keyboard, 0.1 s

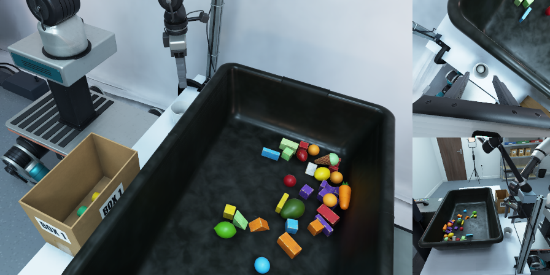R -40 616 869, 11 99 1, 7 0 -100, 70. Camera 1376, 4 72 69, 100 -6 0

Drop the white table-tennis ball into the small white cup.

-
